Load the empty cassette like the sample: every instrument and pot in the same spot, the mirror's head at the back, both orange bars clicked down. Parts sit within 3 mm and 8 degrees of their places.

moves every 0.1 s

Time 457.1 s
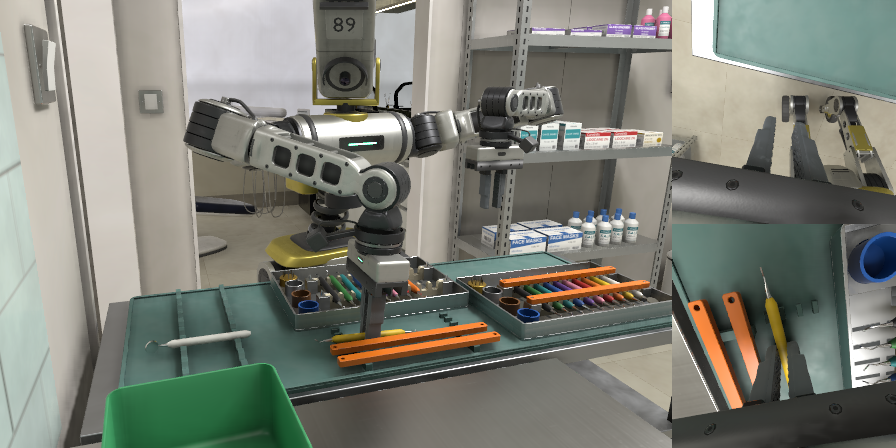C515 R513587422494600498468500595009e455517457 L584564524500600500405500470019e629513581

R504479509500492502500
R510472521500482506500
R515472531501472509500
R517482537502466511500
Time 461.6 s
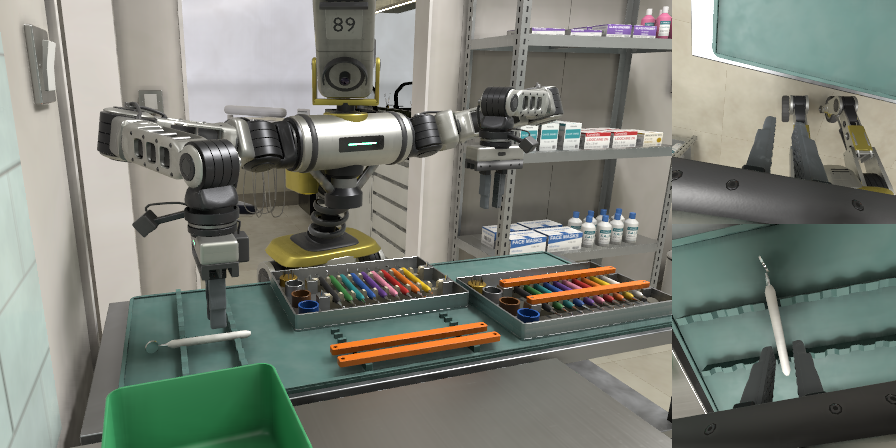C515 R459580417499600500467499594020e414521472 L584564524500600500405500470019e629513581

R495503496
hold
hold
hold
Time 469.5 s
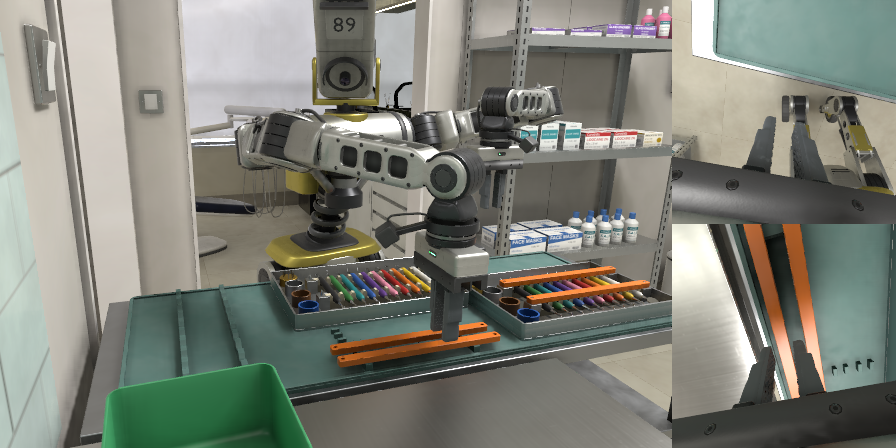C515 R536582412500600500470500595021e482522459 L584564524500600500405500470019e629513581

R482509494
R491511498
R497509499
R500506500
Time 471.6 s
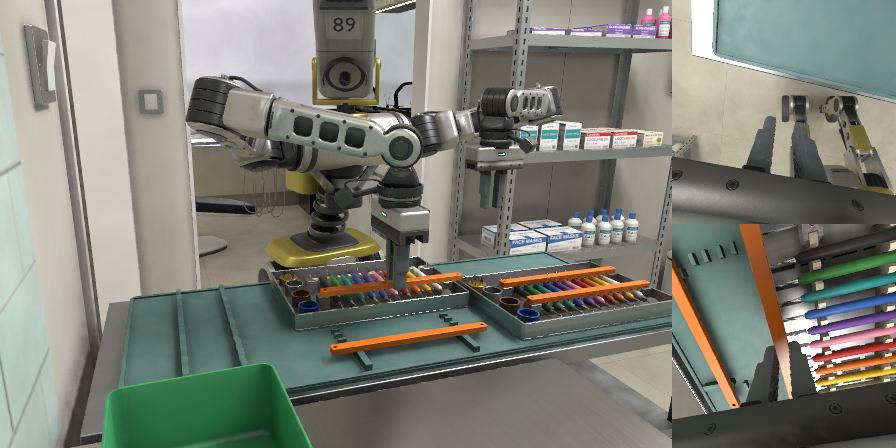C515 R524576446500600499470501595013e454509459 L584564524500600500405500470019e629513581

R493505534
R497507518
R499506507
hold
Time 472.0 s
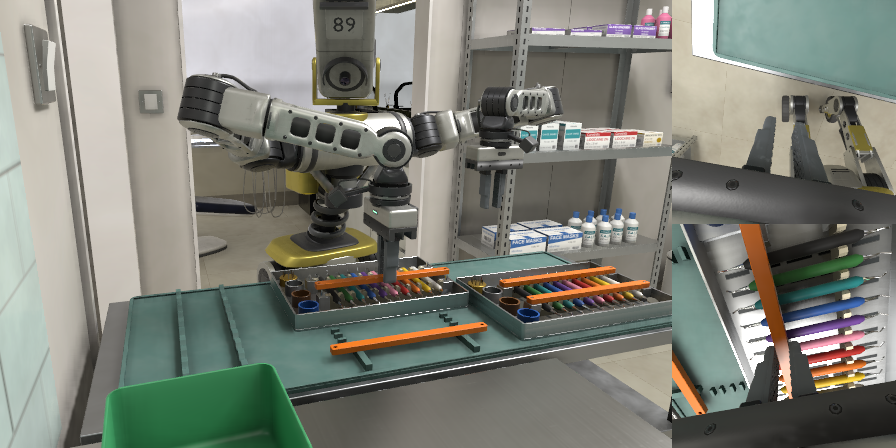C515 R523579456500600500470500595013e452509459 L584564524500600500405500470019e629513581

hold
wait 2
R501500500
R501503500
R500506500
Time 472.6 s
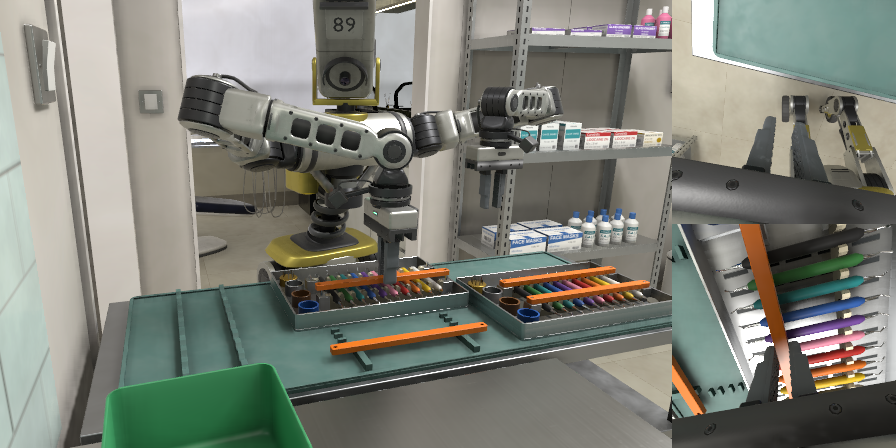C515 R523579456500600500470500595013e452509459 L584564524500600500405500470019e629513581

R500506500
R500507500
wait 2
R499506500
R498504500
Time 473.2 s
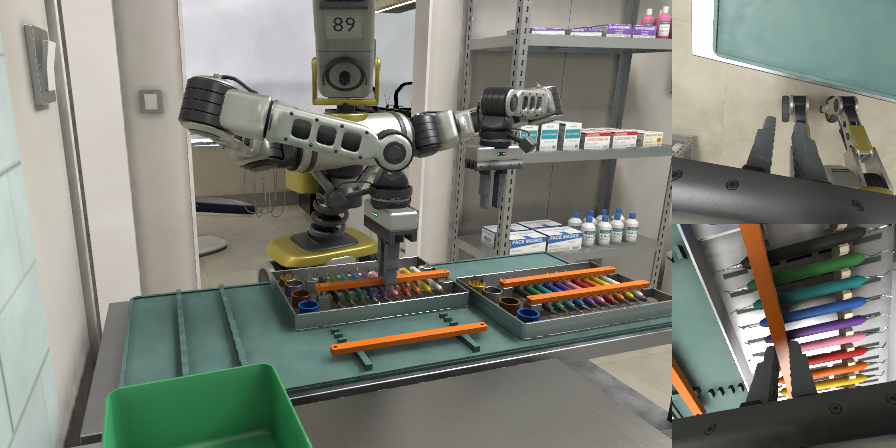C515 R523580456500600500470500595013e453509459 L584564524500600500405500470019e629513581

R499504499
hold
R500504499
R501504499
R501504500
R501504501
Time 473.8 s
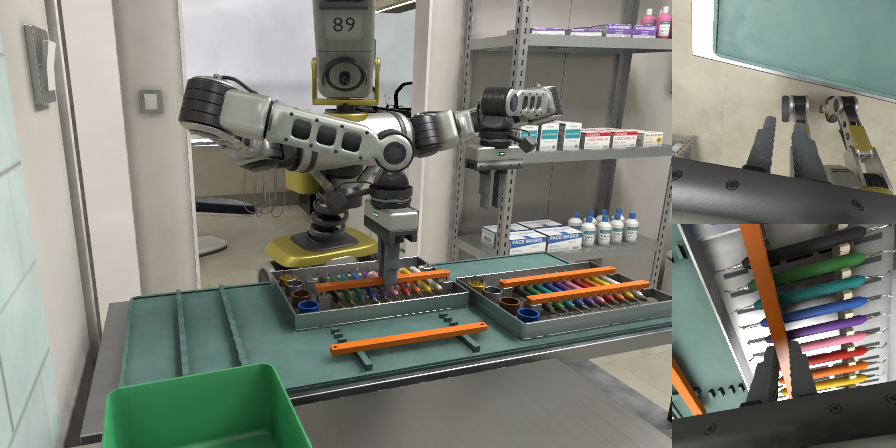C515 R523580456500600500470500595013e453509459 L584564524500600500405500470019e629513581

R500504502
hold
R499504502
R498504501
R498504500
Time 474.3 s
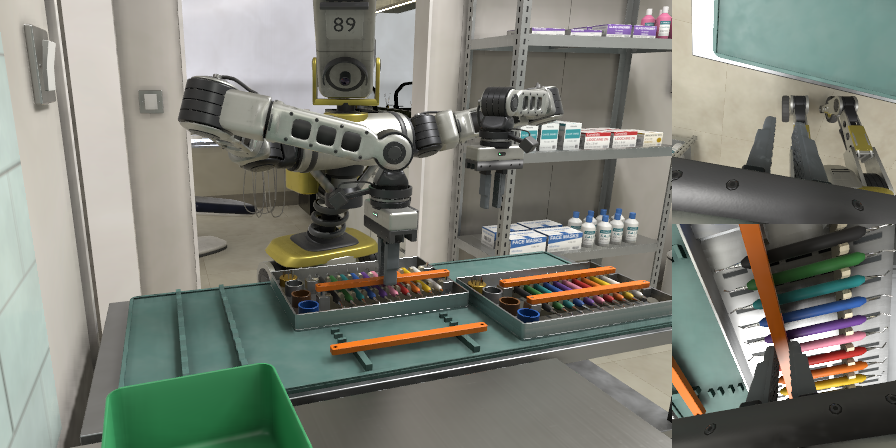C515 R523580456500600500470500595013e452509459 L584564524500600500405500470019e629513581

hold
R499505499
R500506500500500500500
R500507500
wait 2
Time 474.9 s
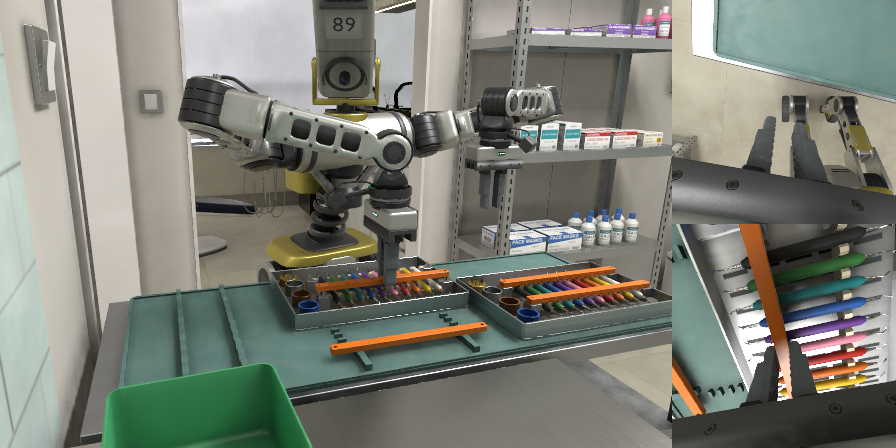C515 R523580456500600499470501595013e452509459 L584564524500600500405500470019e629513581

R499505499
R498504499
R499504498
hold
R501504498
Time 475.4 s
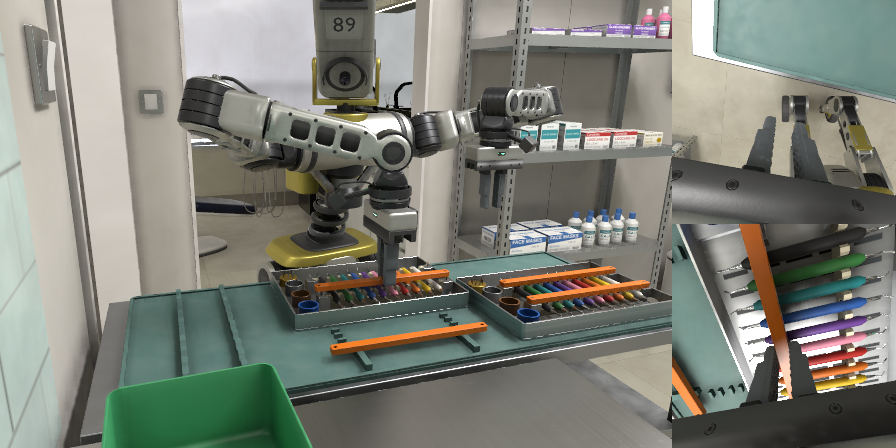C515 R523580456500600500470500595013e452509459 L584564524500600500405500470019e629513581

R502504499
R502504501
R501504502
R500504503
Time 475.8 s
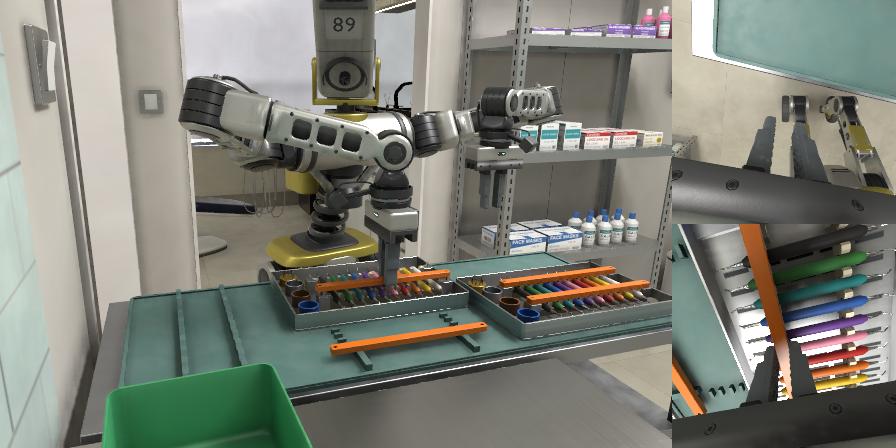C515 R523580456500600499470501595013e453509459 L584564524500600500405500470019e629513581

R499504503
R498504502
R497504501
R497504499
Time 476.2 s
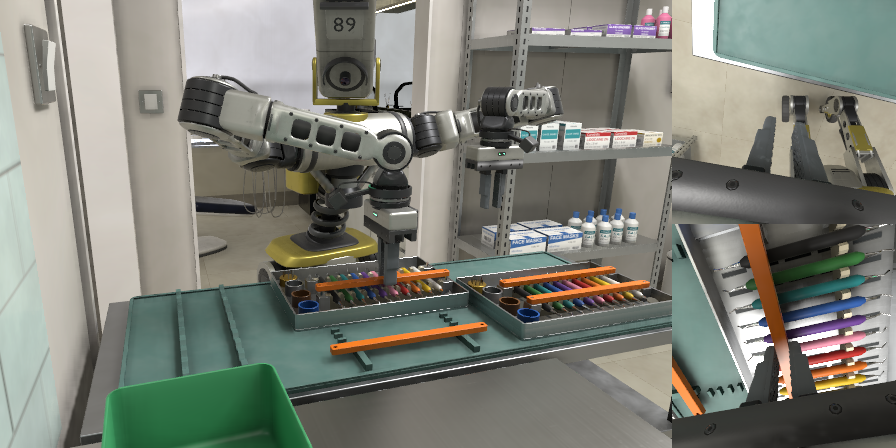C515 R523580456500600499470501595013e452509459 L584564524500600500405500470019e629513581

hold
R499505499
R500506499
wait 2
R499505499
R498504498
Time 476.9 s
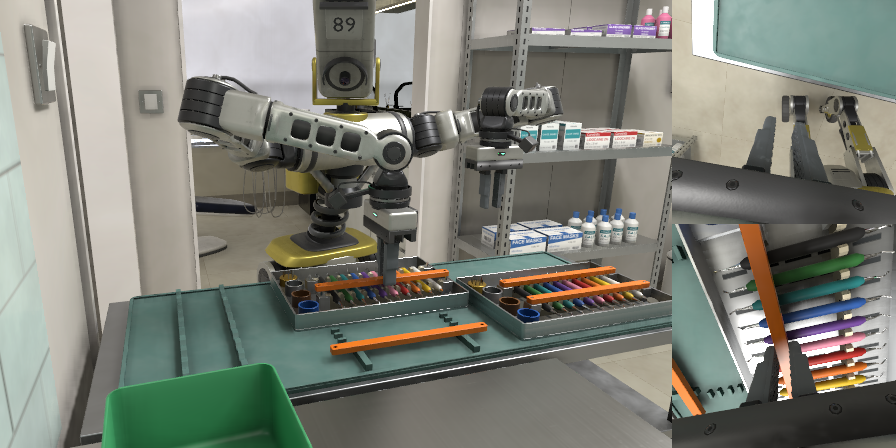C515 R523580456500600500470500595013e452509459 L584564524500600500405500470019e629513581

hold
R500503497
R502503498
R503503499
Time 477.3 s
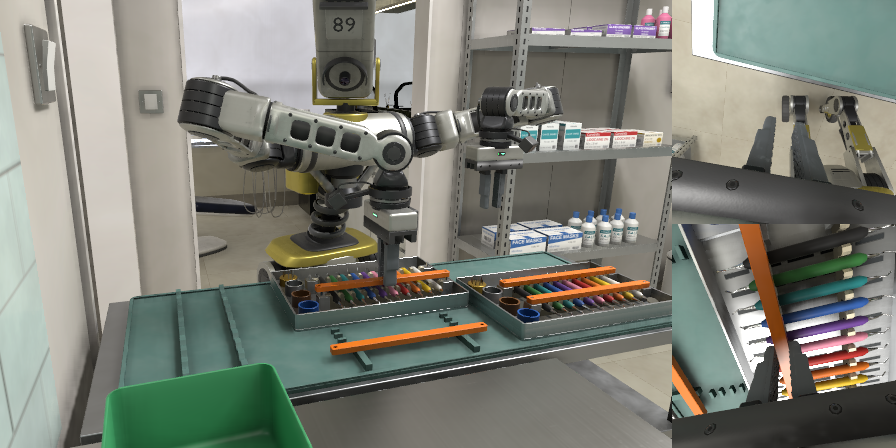C515 R523580455500600500470500595013e452510459 L584564524500600500405500470019e629513581

R502503501
R501503503
R500503504
R498503504
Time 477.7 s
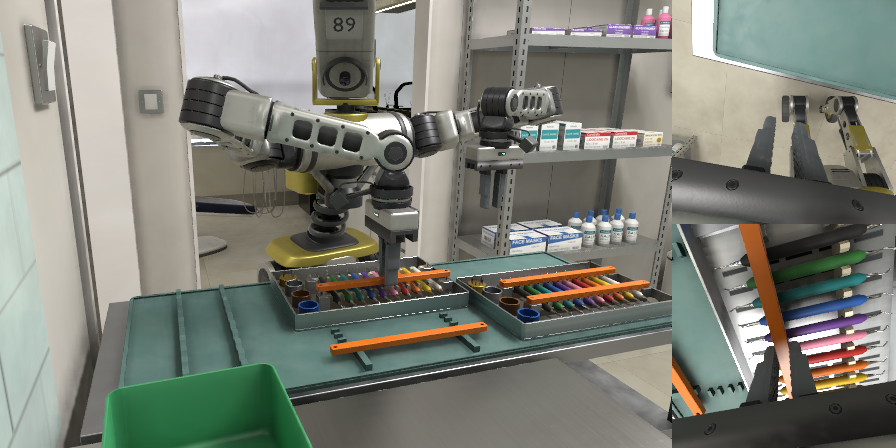C515 R523580456500600499470501595013e453509459 L584564524500600500405500470019e629513581

R497503502
R496503500
R497503498
R498504497
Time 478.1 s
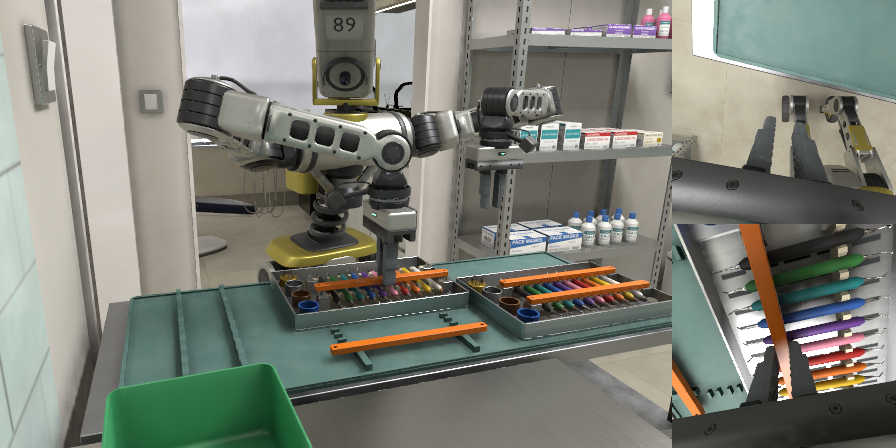C515 R522580456500600500470500595013e452509459 L584564524500600500405500470019e629513581

R500505498
R501506499
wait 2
R501502499
R501499499
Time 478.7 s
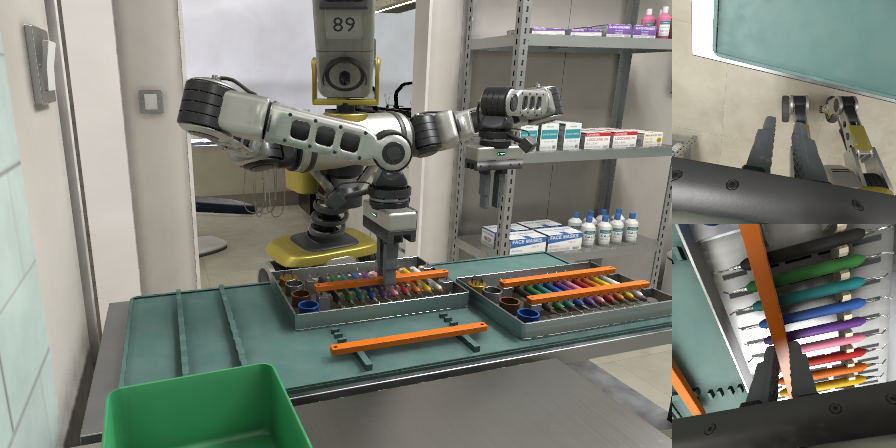C515 R522580456500600500470500595013e452510459 L584564524500600500405500470019e629513581

R503498500e503496501
R504498501
R502501501
R501504501
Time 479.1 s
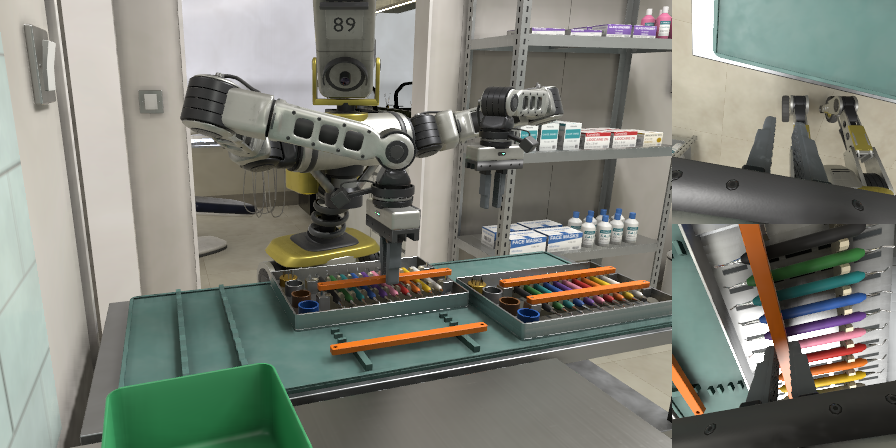C515 R524580456500600500470500595013e453509459 L584564524500600500405500470019e629513581

R500505500
R500504500
R500503500
hold
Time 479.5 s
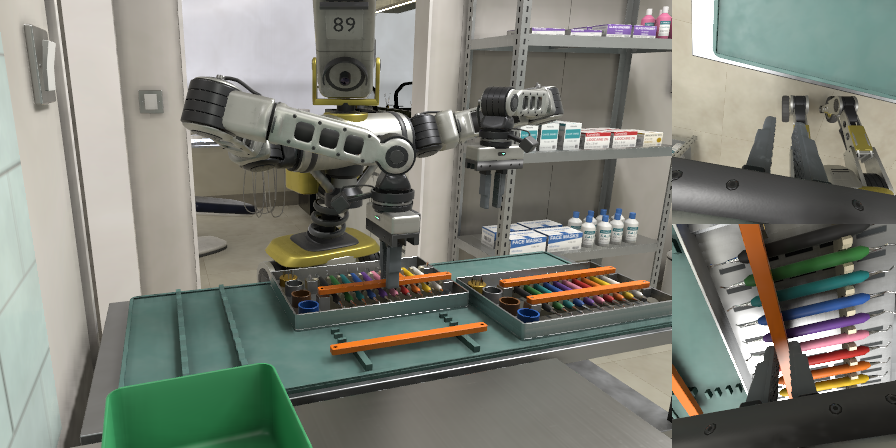C515 R524581456500600500470500595013e454509459 L584564524500600500405500470019e629513581

hold
hold
R499505500
R499510500
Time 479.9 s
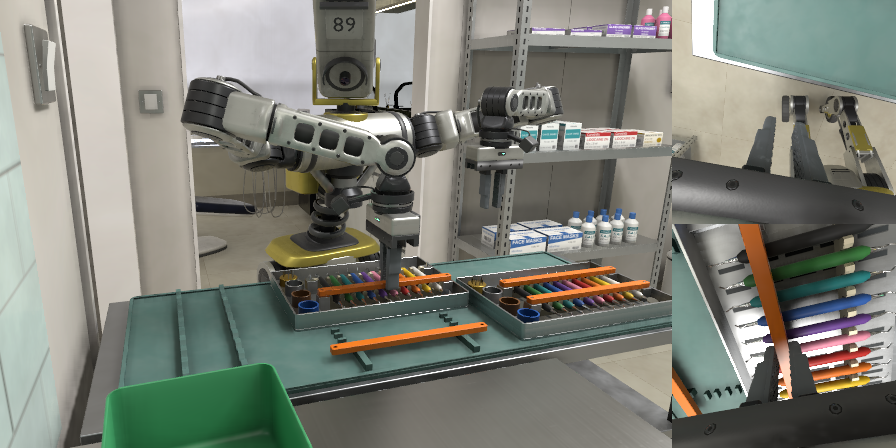C515 R524582456500600500470500595013e454510459 L584564524500600500405500470019e629513581

R500512500
R500514500
R500515500
R500514500
R500510500
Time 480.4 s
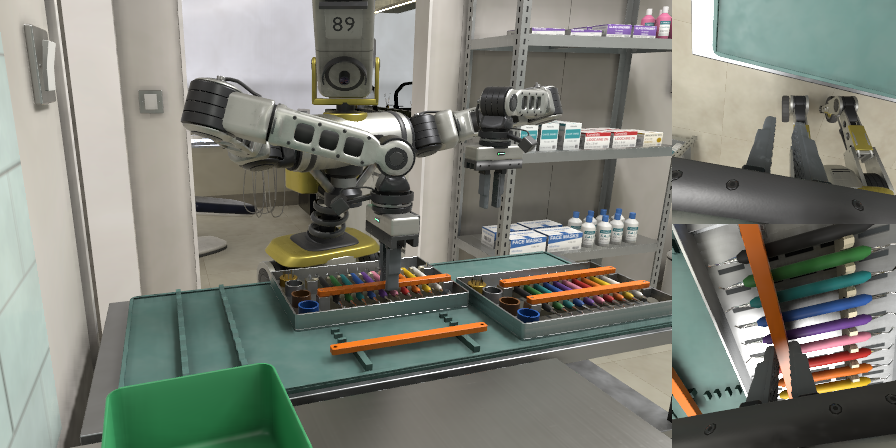C515 R524582456500600499470501595013e454510459 L584564525500600500405500470019e629513581

R500504500
R500501500
R500497500
hold
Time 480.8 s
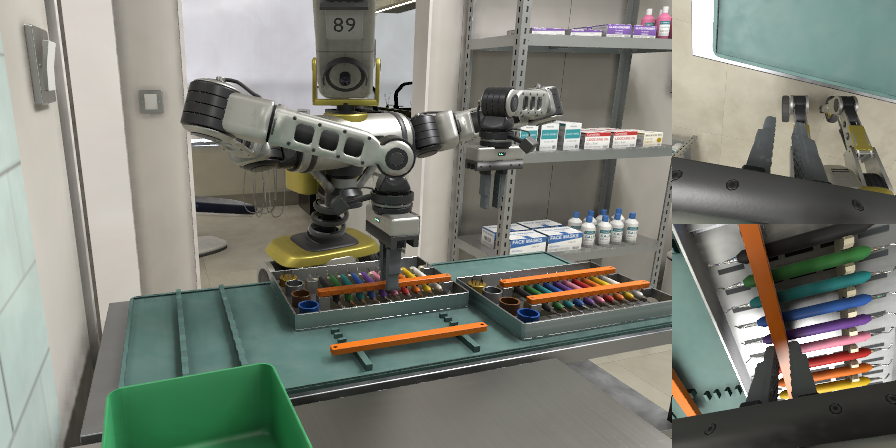C515 R524582456500600499470500595013e454510459 L584564524500600500405500470019e629513581

hold
hold
hold
R500497500500500500510
R500497500500500500509
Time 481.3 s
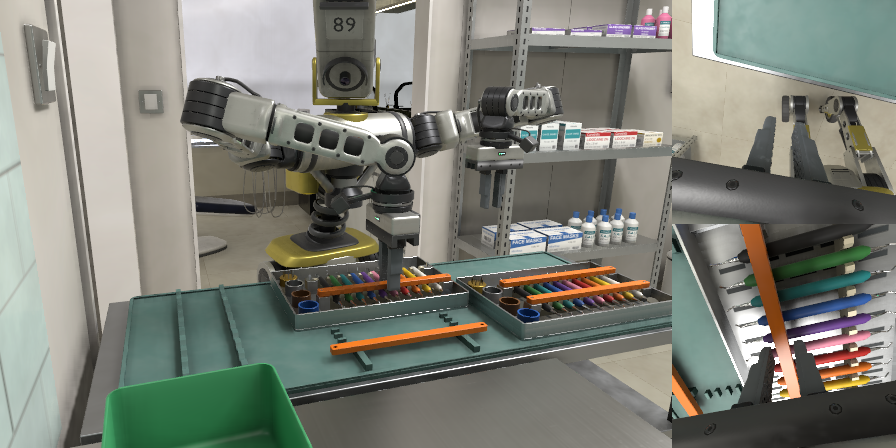C515 R524581456500600499470501595022e454510459 L584564524500600500405500470019e629513581

hold
hold
R500497500
R500491499
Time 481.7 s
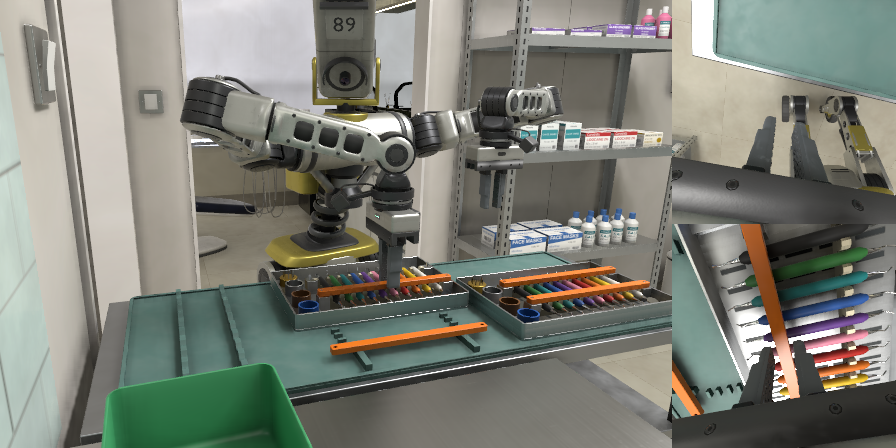C515 R524580456500600499470500595022e453509459 L584564524500600500405500470019e629513581

R503488492
R509491481
R516495468e518500499
R522499455
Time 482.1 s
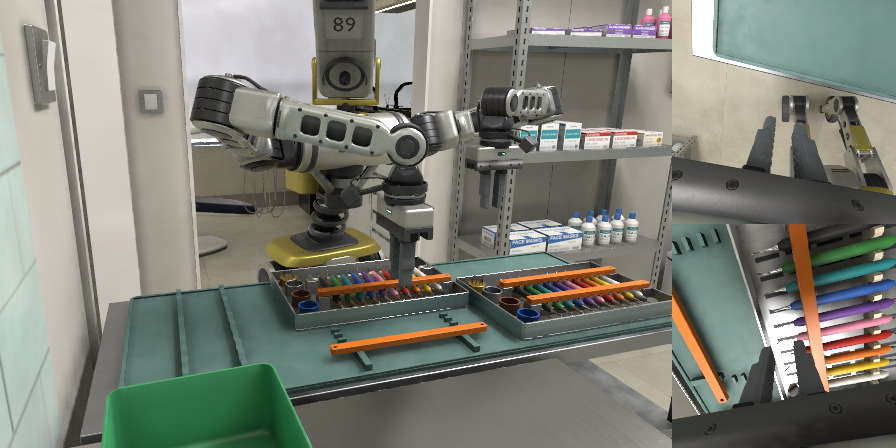C515 R529576445500600500470500595022e457509459 L584564524500600500405500470019e629513581

R525502447
R525506446
R521509455
R515512469
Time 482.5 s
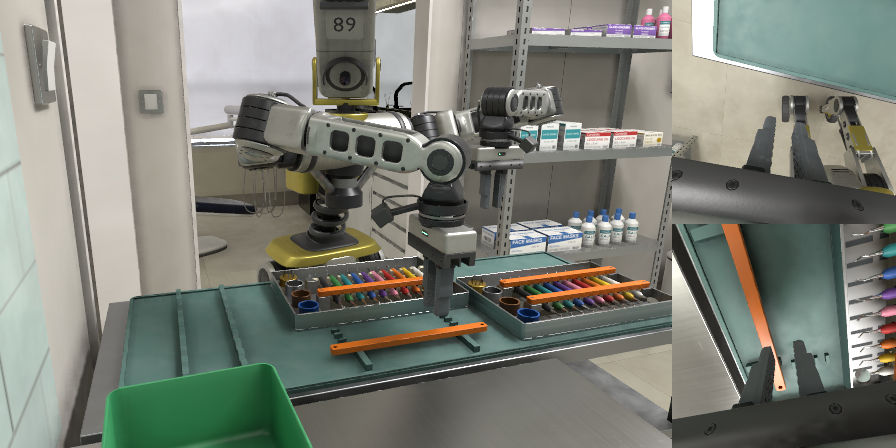C515 R538579424500600500470500595022e473515458 L584564524500600500405500470019e629513581

R508510482
R503505493 L500500500
hold
R500501500
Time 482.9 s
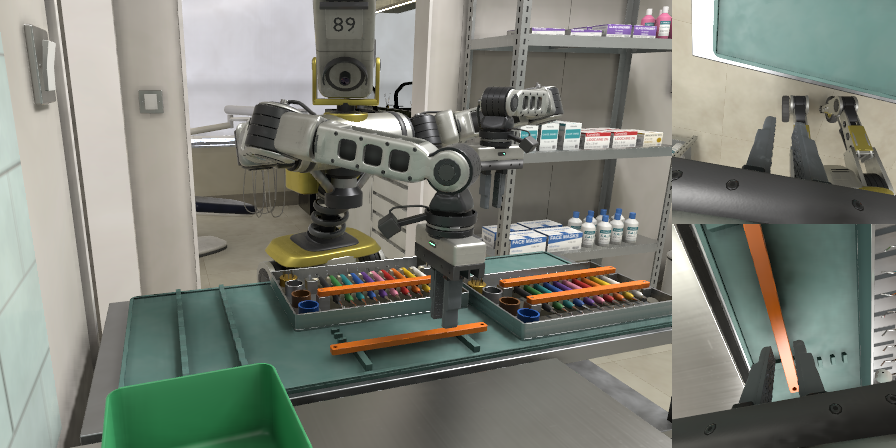C515 R539581421500600500470500595022e478518458 L584564524500600500405500470019e629513581

hold
R495500498
R487500496
R479501493
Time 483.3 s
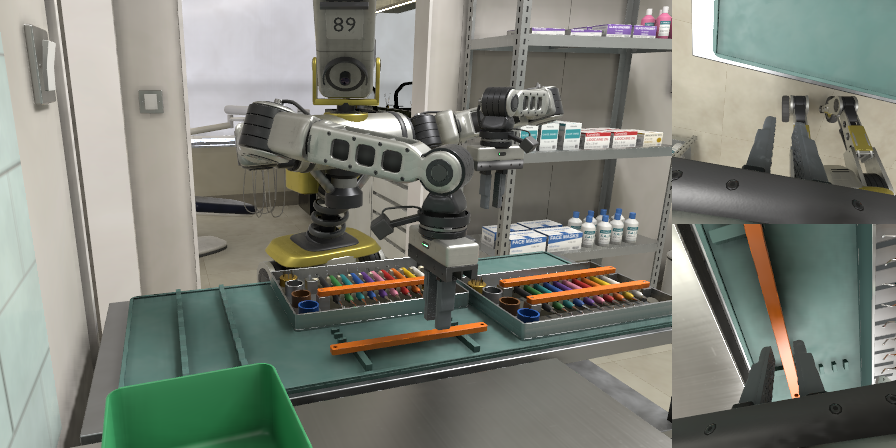C515 R536581420500600500470500595022e476518458 L584564524500600500405500470019e629513581

R473504490
R477507492
R488510496
R497510499
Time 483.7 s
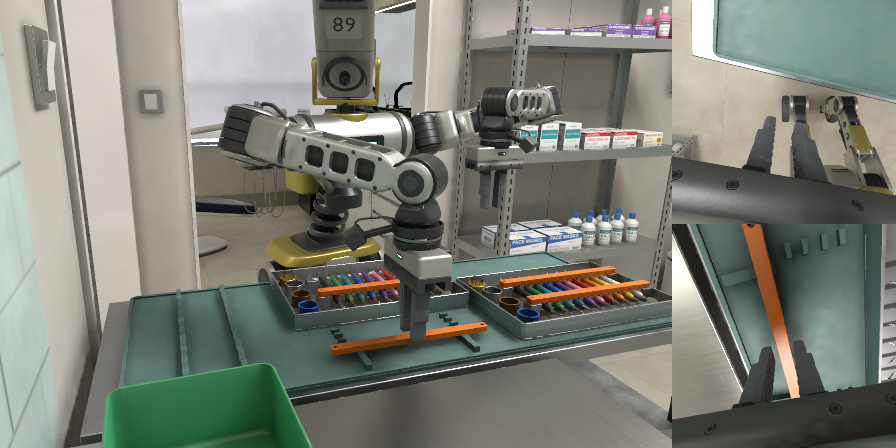C515 R528585417500600500470500595022e468519456 L584564524500600500405500470019e629513581

R500508500
R500504500
hold
hold
R500500500500500500478
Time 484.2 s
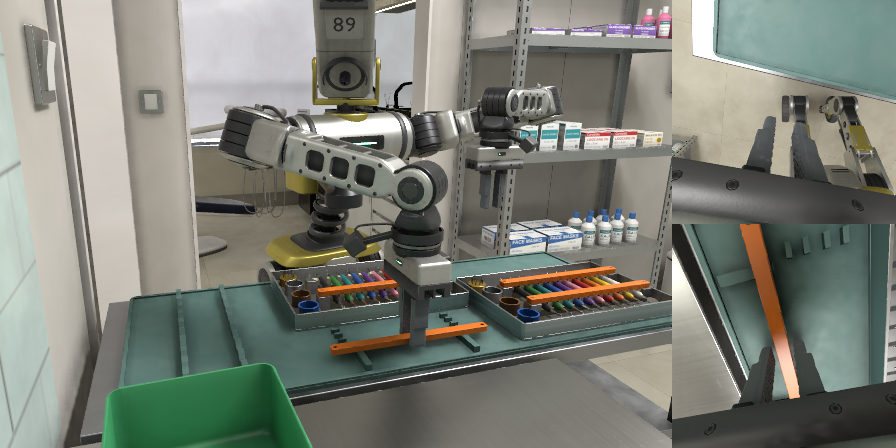C515 R528586417500600500470500595022e468520456 L584564524500600500405500470019e629513581

hold
hold
hold
R500496503
R498490509
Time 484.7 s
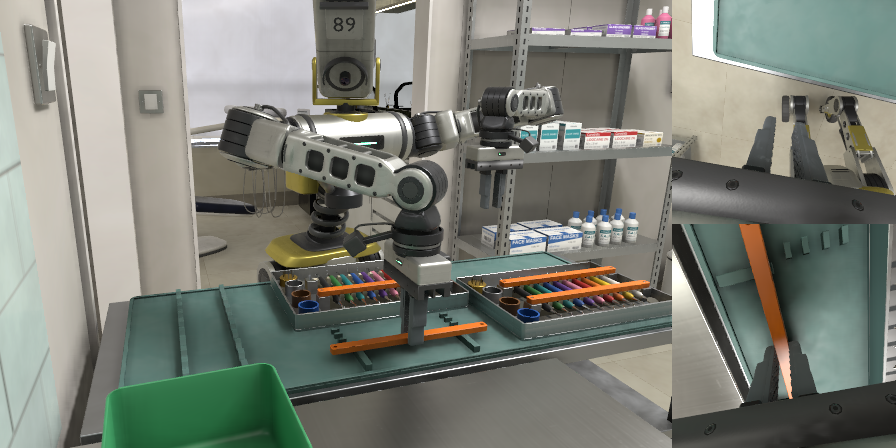C515 R528586418500600500470500595013e468520456 L584564524500600500405500470019e629513581

R495482522e485482502
R492476540
R489479555
R487488562
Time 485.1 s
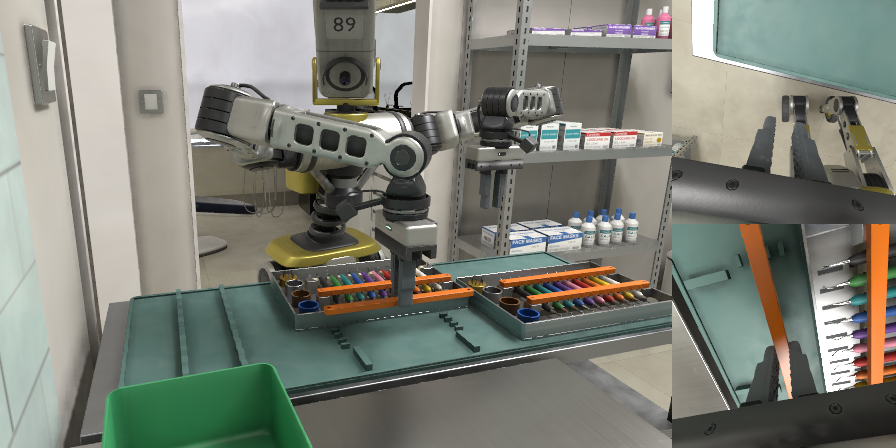C515 R525577434500600499470501595013e457511458 L584564524500600500405500470019e629513581

R487496564
R487499565e482489506
R487501562e488490505
R489504555e493493503
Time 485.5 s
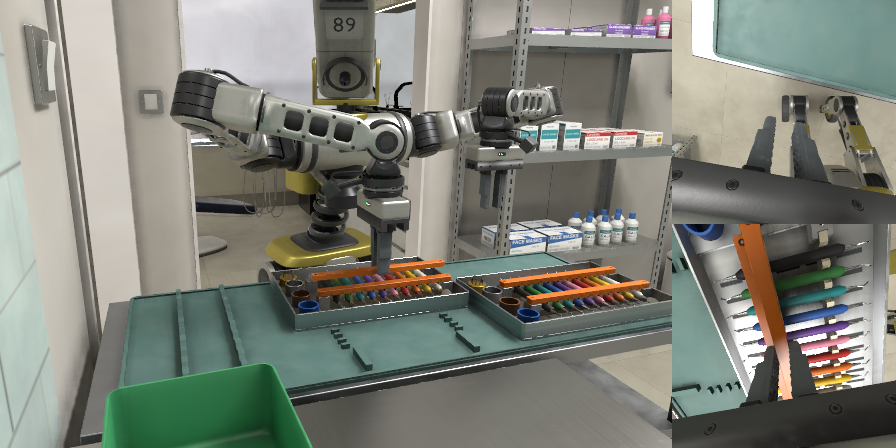C515 R519576462500600499470501595013e449506461 L584564524500600500405500470019e629513581

R492506539e499496502
R496507521
R499505508
R500503502501500500500
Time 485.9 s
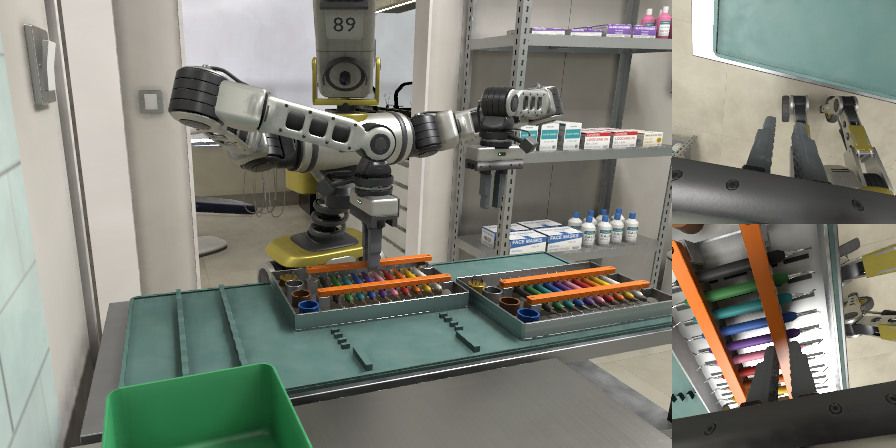C515 R517579473500600499470500595013e448506461 L584564524500600500405500470019e629513581

hold
R500500500
hold
R500501500
R500504500
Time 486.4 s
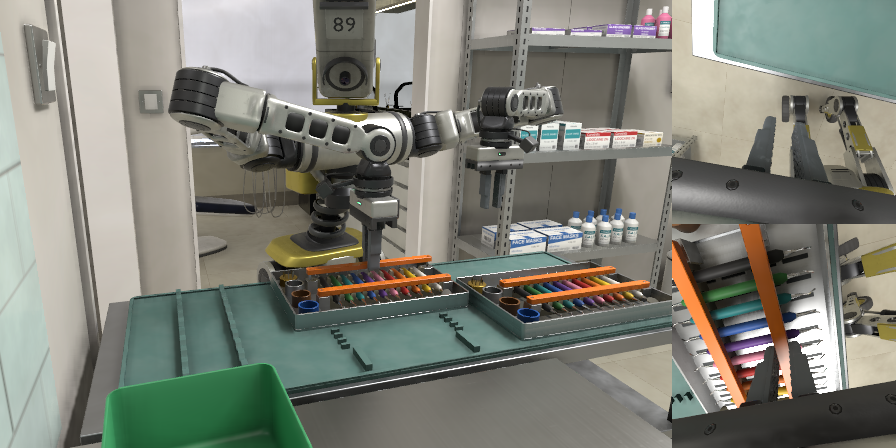C515 R517579473500600500470500595013e448506461 L584564524500600500405500470019e629513581

R500506500
R500506500
R500504500
hold
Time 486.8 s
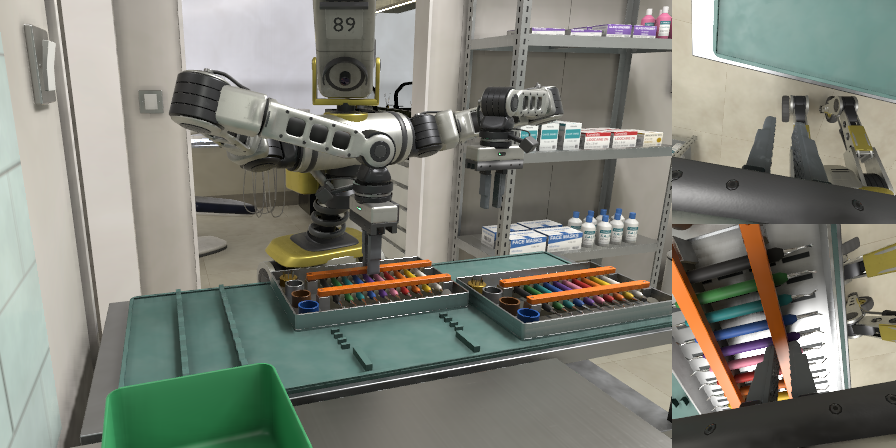C515 R517581473500600500470500595013e449507460 L584564524500600500405500470019e629513581

hold
R500505500
R500510500
R500513500
R500515500
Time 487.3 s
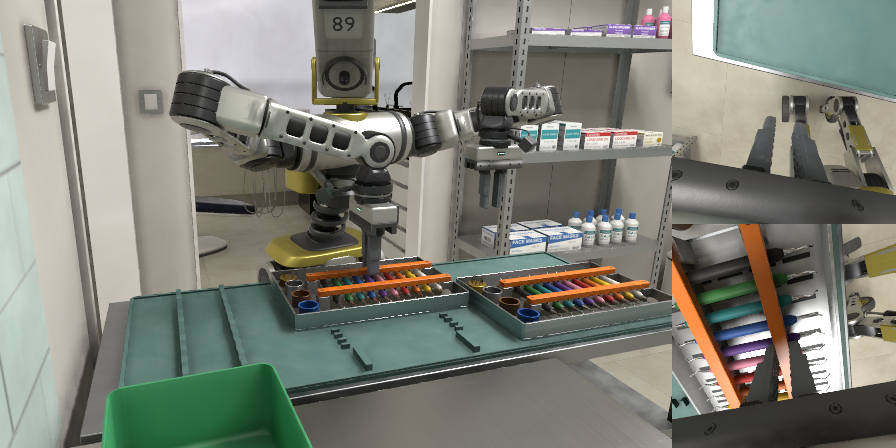C515 R517582473500600499470501595013e449507460 L584564525500600500405500470019e629513581

hold
hold
R500510500
R500505500
R500501500
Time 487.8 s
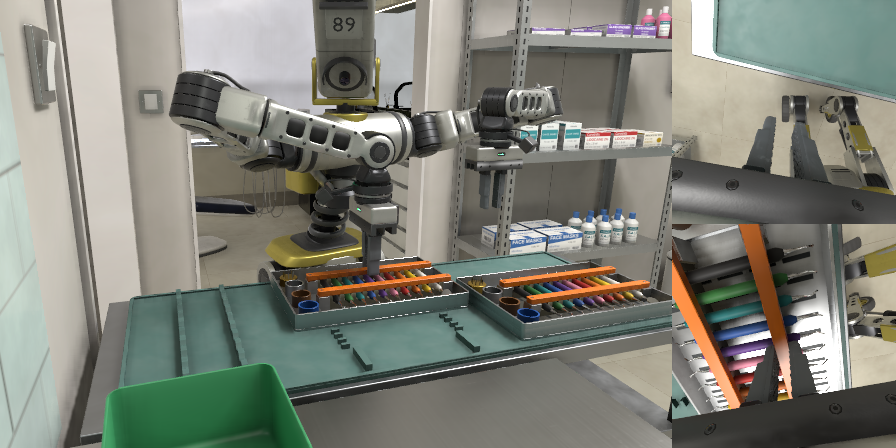C515 R517582473500600499470501595013e449507460 L584564524500600500405500470019e629514581

R500498500
hold
R500497500
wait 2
R500497500500500500510
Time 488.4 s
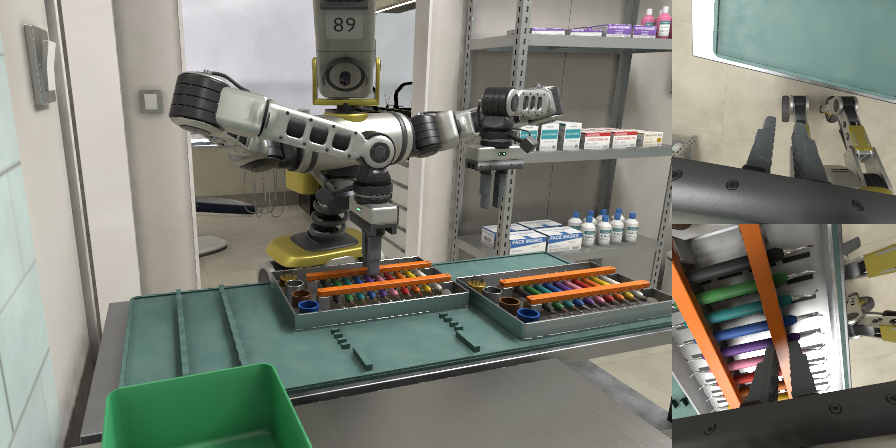C515 R517582473500600500470500595013e449507460 L584564524500600500405500470019e629513581

R500497500500500500506
hold
R500501500
R499498501
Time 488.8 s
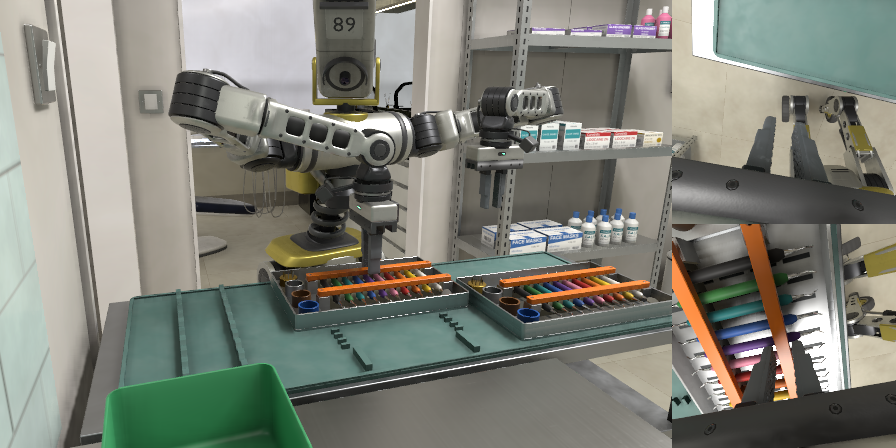C515 R517581473500600499470501595019e449507460 L584564524500600500405500470019e629513581

R498492502
R494482505
R486472511
R478466517e476486512
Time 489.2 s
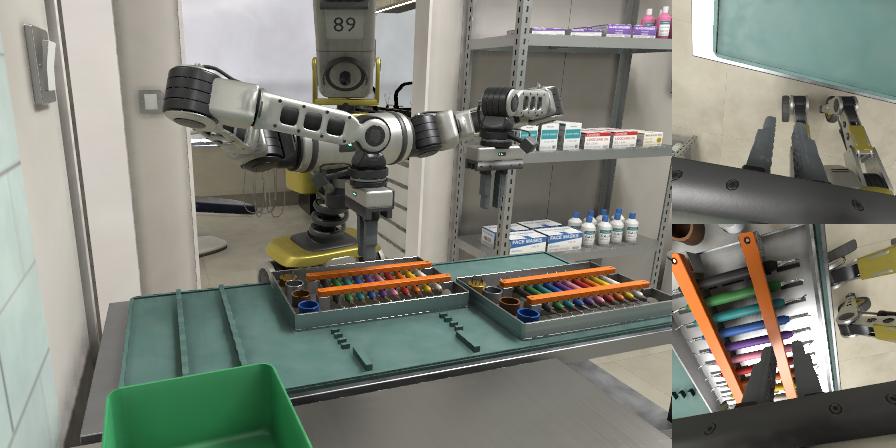C515 R515575474500600500470500595019e444504462 L584564524500600500405500470019e629513581

R473464521e472486515
R475469520e474490513
R482478515
R490488508
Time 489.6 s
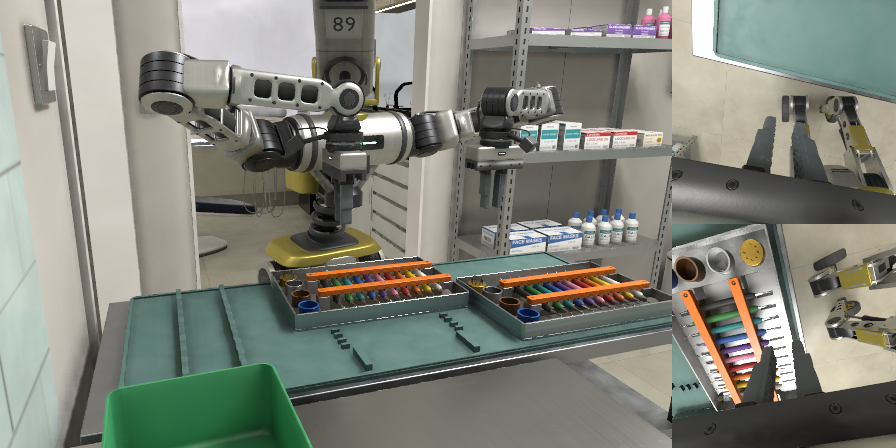C515 R504560483501600499470501595019e434500468 L584564524500600500405500470019e629513581

R496496503
hold
hold
hold
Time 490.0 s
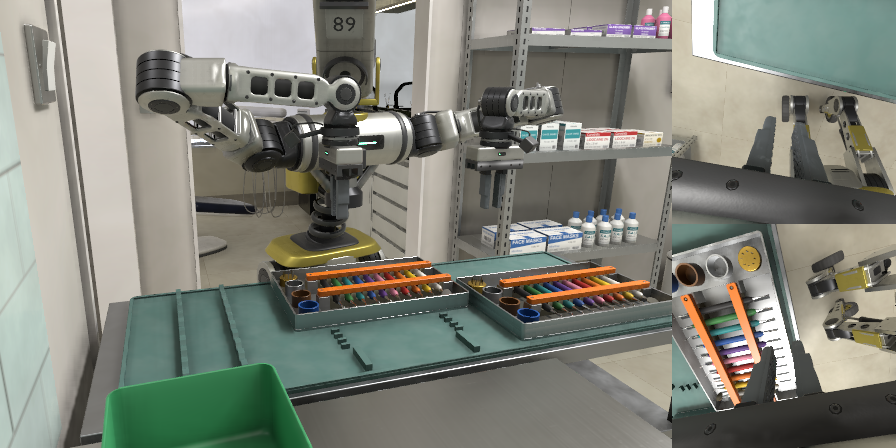C515 R503559484500600500470500595019e433500468 L584564524500600500405500470019e629513581

hold
hold
hold
hold
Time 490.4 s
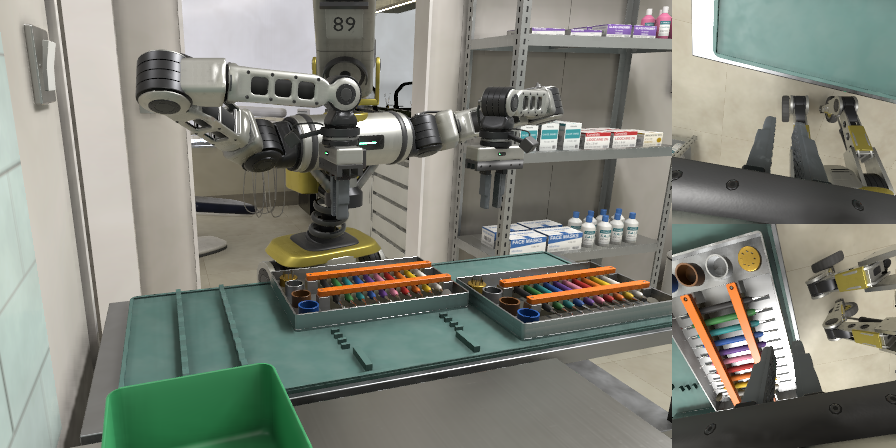C515 R503559484500600500470500595019e433500468 L584564524500600500405500470019e629513581

hold
hold
hold
hold
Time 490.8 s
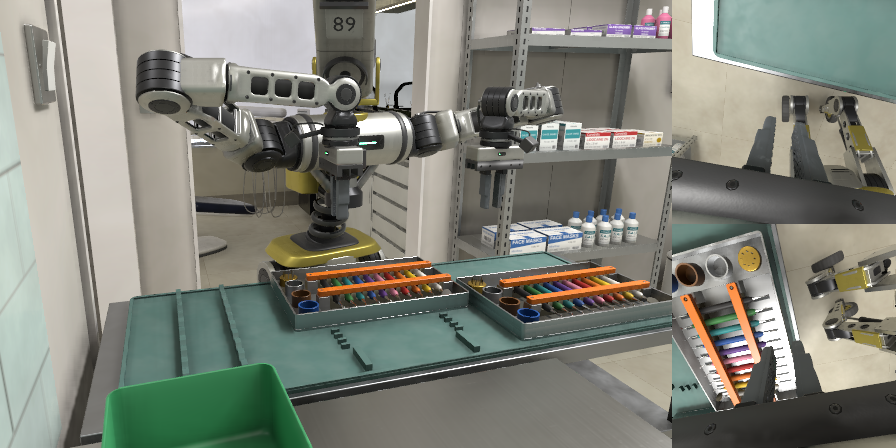C515 R503559484500600500470500595019e433500468 L584564524500600500405500470019e629513581

done
